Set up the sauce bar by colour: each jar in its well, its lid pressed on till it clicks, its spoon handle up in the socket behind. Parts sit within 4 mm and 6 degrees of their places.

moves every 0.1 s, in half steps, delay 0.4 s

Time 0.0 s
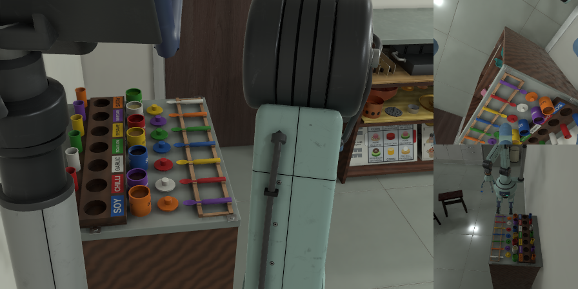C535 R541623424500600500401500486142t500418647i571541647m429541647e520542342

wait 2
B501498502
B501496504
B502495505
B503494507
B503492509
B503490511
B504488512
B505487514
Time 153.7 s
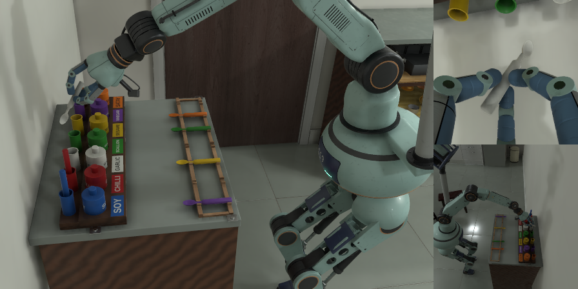C535 R417645500431571510467480408010t500486646i511506645m489507646e541574517

R502524480530452474500
R502520490520464482500t499507496i499499499m507491495
R502516498512476488500t499506496m506492495
R502510500t499506497
R500504500500498498500i499500500
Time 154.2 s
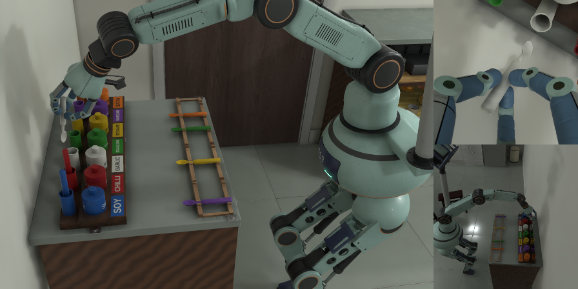C535 R416649488447584510514521403010t500487646i510506646m489507646e532589510

hold
R500500502500500500500
hold
R500498500
R500500500
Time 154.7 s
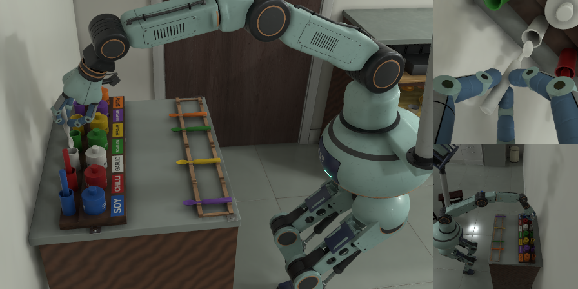C535 R417651487451586509526524407011t500486646i511506645m488507646e530593510

R502510500502500504500
R504522500504500510500
R506532498504500508500
R504538498502500504500
R502542500
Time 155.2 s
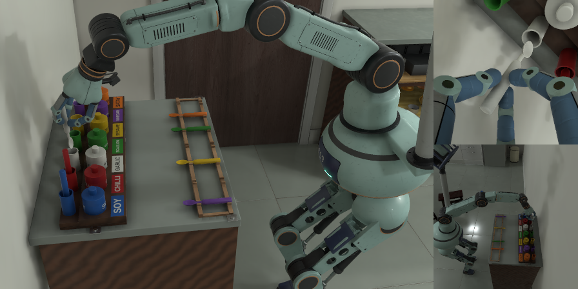C535 R417652488449586510525525407011t500486646i511506646m488507646e531591510

R500542500
R500536500498500500500
R500530500
R500522500498500500500
R500516500
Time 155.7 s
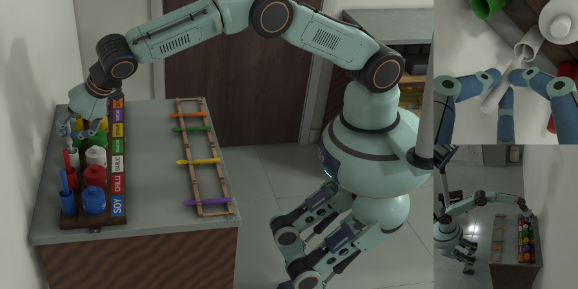C535 R418663487446583511524528407011t500486646i511506646m488507646e531591509

R500510500
R500506500
hold
hold
hold
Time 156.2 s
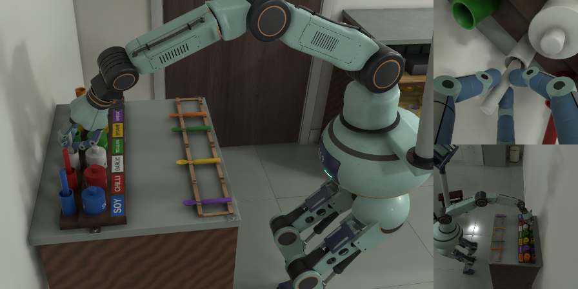C535 R417668487446584510524527407011t500486646i511506646m488507646e530592509

Ri500499500m506493496
Rt500503499m503496498
Rt500501500i500501500m501500500
Rt500499500i501501500m499501500
hold
Rt500499499i502501500m499500499
Rt500497499i503502500m497501499
Rt500493500i506504501m494503500
Ri506503501
Rt500496501i505503501
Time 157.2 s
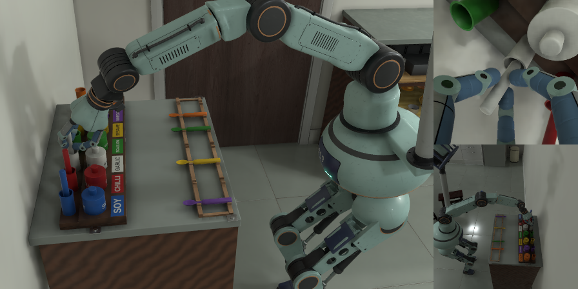C535 R418668487446584510524527407014t500484646i512507645m487508646e530592509

Rt500499501
hold
hold
R500484500
R502464500
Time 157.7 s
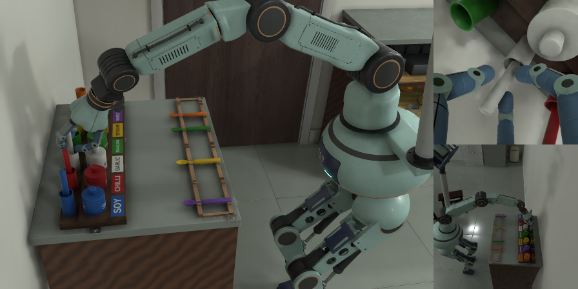C535 R418668487446584510524527407028t500478647i519511647m481511646e530592509

R506440502496504502500
R510430506488512502500
R514450514476524504500
R520486522466536508500
R526514532458548508500
R532530542454552506500
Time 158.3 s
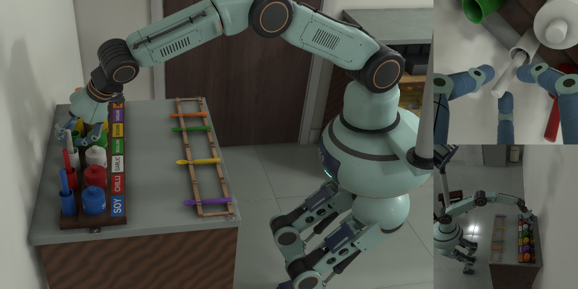C535 R418659488445583509522525406028t500478647i519511647m481511646e533586510

R538540548452554506500
R545544550454554504500
R551546551452554502500
R555544555452554502500
R559540555452552500500
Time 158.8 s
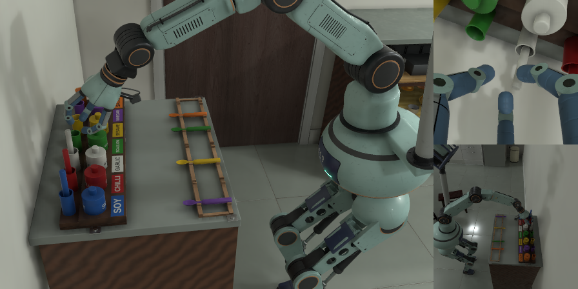C535 R426660497441581501477485404028t500478647i519511647m481511646e540574517

R565538555452552500500
R569536555452552500500
R573534553454550498500
R577530553454550496500
R581526551452550496500
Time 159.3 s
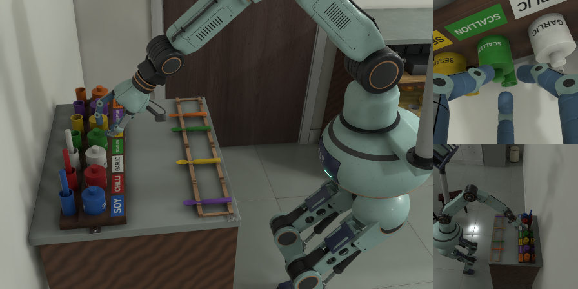C535 R440671510439579495441450437028t500478647i519511647m481511646e546566525

R583522549454550498500
R582520547454550496500
R584516547454550496500
R586512545454550496500
R590508543452552498500
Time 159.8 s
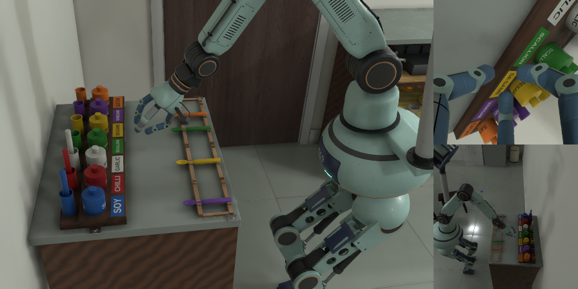C535 R461679525436576490424435498028t500478647i519511647m481511646e552560532

R588506537454550498500
R574506531460542498500
R558508523468532498500
R532510514482518498500
R512510504494508500500
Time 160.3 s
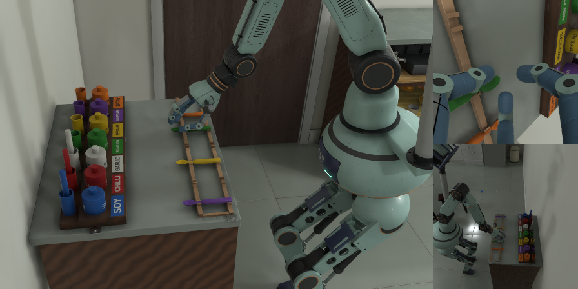C535 R487682538431572489440453564028t500478647i519511647m481511646e559555538

R502506500
hold
hold
R500512500
R500522500
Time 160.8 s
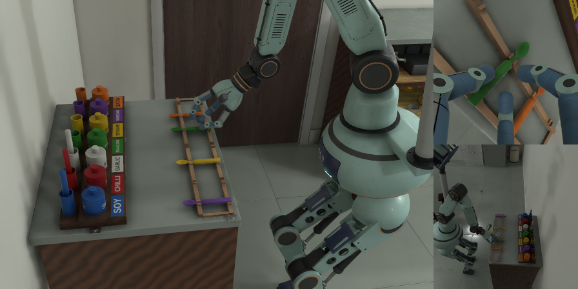C535 R495684542429570489452464580028t500478647i519511647m481511646e558556540

R498524500
R498522500500500498500
R500516500
R500510500
R500508500m498499501
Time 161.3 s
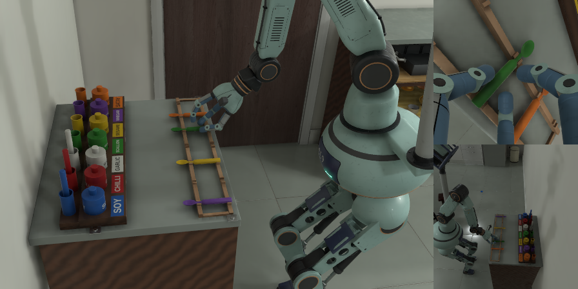C535 R495687542430570489452464580028t500478647i519511647m481511646e554558541

Rm497498501
Rt500504500i496497500m501496501
R500506500500502500500m502496501
Rt500504500i496497500m502495500
Rt500504501i495497500m503495500
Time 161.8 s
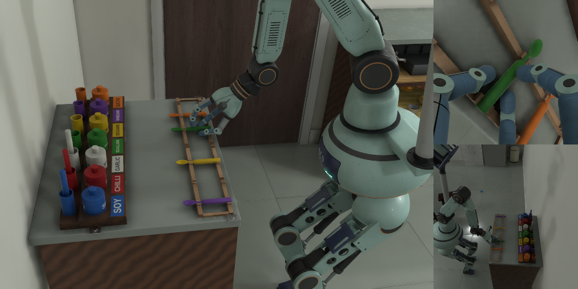C535 R495690542430571489451464580026t500479646i519511647m484513646e552560541

Ri499500500m503495500
Rt500504500m503496500
Rt500500499i499500499m504497500
Rt500504498i493496497m503497498
Rt500507497i488494495m507495495
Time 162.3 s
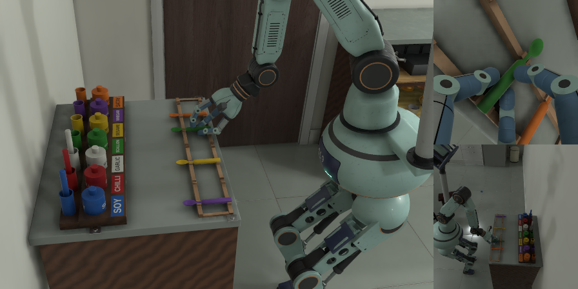C535 R495690542430570490452464580017t500485647i517509648m488508647e552560541

Rt500509497i486493494m509494494
Rt500509496i485492493m510494494
hold
hold
R500488500502498498500m510493494
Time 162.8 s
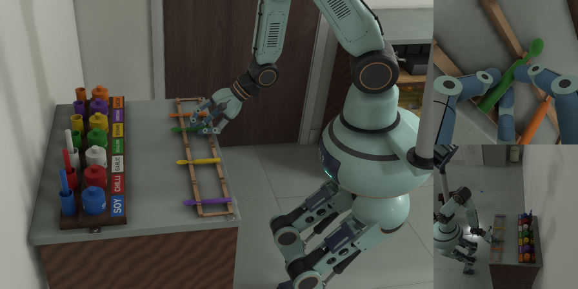C535 R495690542429570490452464580015t500486647i517509647m489507646e552560541

R496468500504496498500
R484448496512490498500i489494495
R466434490522482500500t500506498i497498499m507494496
R442430485536468500500
R422432481546458500500t500506497m506493496
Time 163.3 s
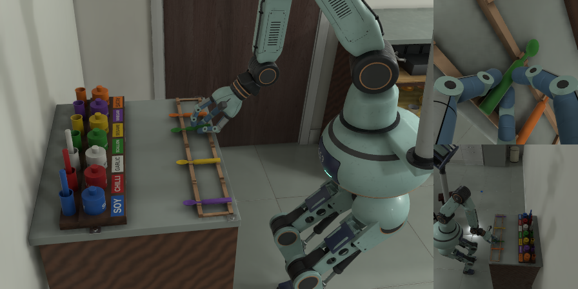C535 R495687542430570489451463579010t500487646i512506645m490508646e555558540

R412440477552454501500i496498498m507493495
R408446473552454501500t500508496i494497497m508492495
R408452471552454499500m509491494
R410456471552452499500t500509496i493497497
R410458469552452497500
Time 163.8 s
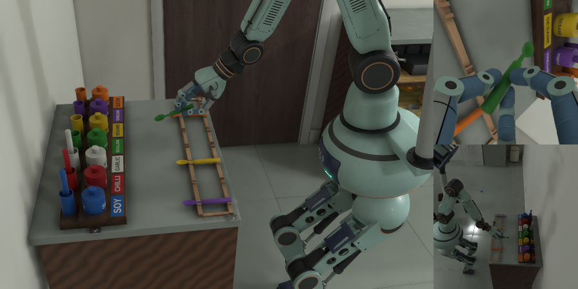C535 R478669537432573494432441543011t500487647i512506646m490508646e567550535

R410458467552452497500m509491494
R412460467550450497500i494497497
R414462465550448495500
R418468465552448493500
R422472465552448491500m509490493
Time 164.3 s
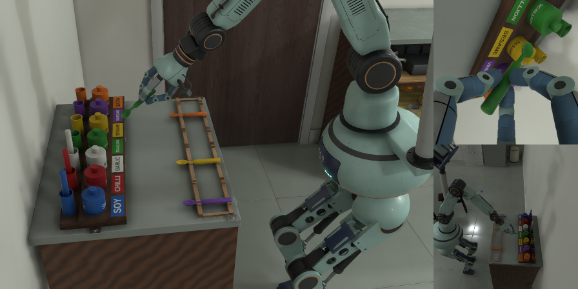C535 R453657529435576501426437478010t500487647i512506646m490507646e561554531

R428476463550446489500
R432480463548444488500
R438488465546442488500
R444494469544440488500
R450500471542440486500t499509495i495497498m508490494
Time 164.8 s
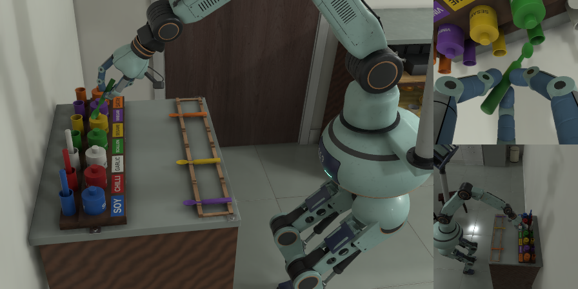C535 R431649519440580507448468421010t500487647i512506646m490507646e548564526

R456506472540440486500
R464512476536444486500
R472516484530452488500
R482516492520466492500t499509496i496498498
R492514496510482496500
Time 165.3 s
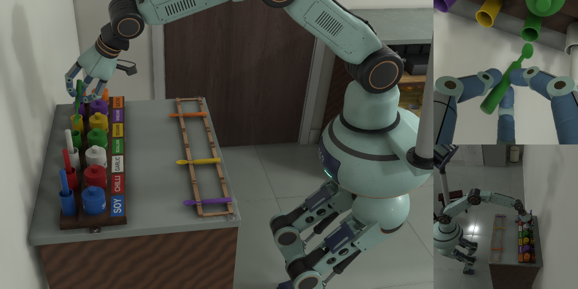C535 R416648510448585509504513401010t500486646i512506646m489506646e534581521

R498506498504492498500t499508496i499499499m507491495
Rt499507497m506493496
Rt499507496
Rt499508496
R500502500500500502500t499508496m506492495
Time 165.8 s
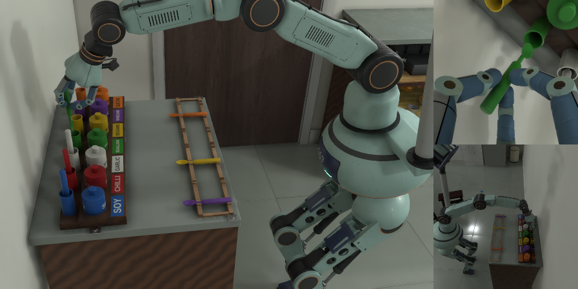C535 R413652508451587509526525407011t500486646i512506646m489506646e529591519

R504512500504500506500
R508520498508500508500
R508530498
R504538498502500502500
R500542500
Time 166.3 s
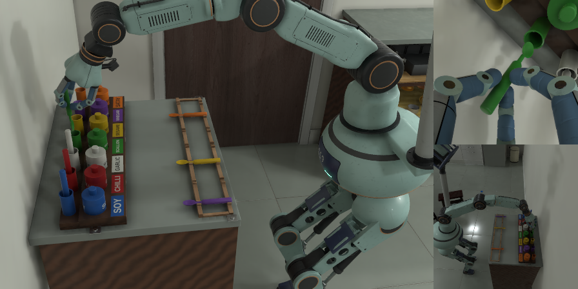C535 R413653508449586510526526407011t500486646i512506646m489507646e529589519

R500542500
R500536500498500500500
R500530498
R502522500
R500516500
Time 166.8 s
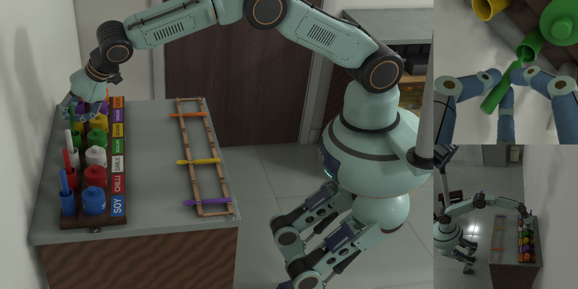C535 R414664508447584513525530408011t500486646i512506646m489507646e530589518

R500508500
R500506500
hold
hold
Rt499506498i499499500m505494497
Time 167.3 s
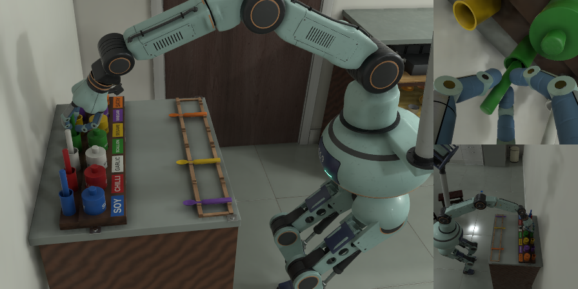C535 R414668507447584512525529408011t500486646i512506646m489506646e529591518

Rt500502499m502498499
Rt500499500i501501500m499501500
Rt500499500m499501500
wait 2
Ri501500500
Rt500500499
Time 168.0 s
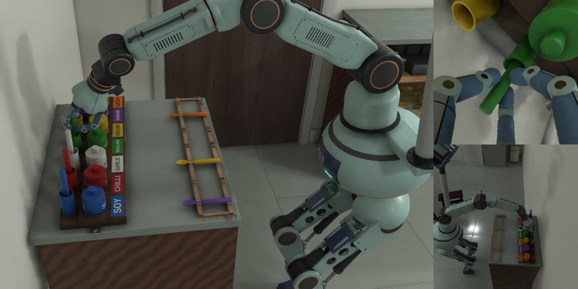C535 R414669507447584512525529408014t500484647i513507645m488508646e529591518

Rt500494499i505503500m495502499
Rt500493500i505503501m493503500
hold
Ri503502501
hold
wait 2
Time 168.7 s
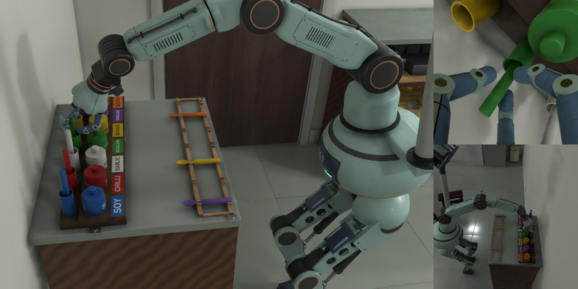C535 R414669508447584512525529408026t500478646i518509646m482510646e529591518

hold
hold
R500496500
R500482500
R502462500498502500500
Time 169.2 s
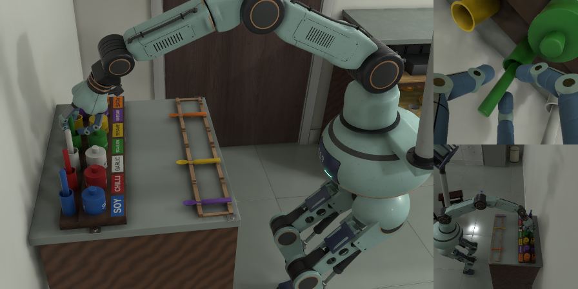C535 R414669508447584512525529408028t500478647i519510647m481511646e529591518

R508440500492506502500
R514430500484514502500
R524454500470530502500
R532490498456544504500
R540516496450552505500
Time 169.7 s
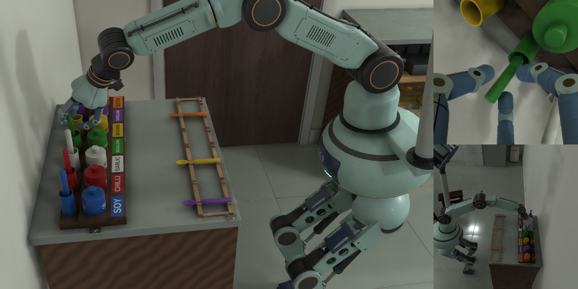C535 R415661507447584511523527406028t500478647i519510647m481511646e531587519

R548530494446556503500
R552536491446558501500
R556540491446560501500
R560540489448558499500
R566540489448560499500
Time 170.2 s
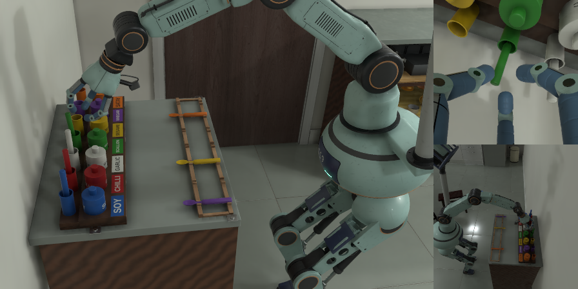C535 R424658506446584499483487402028t500478647i519510647m481511646e538575522

R570538489448560497500
R576536489450560497500
R580534491452560496500
R584532491452558494500
R590530491452558494500
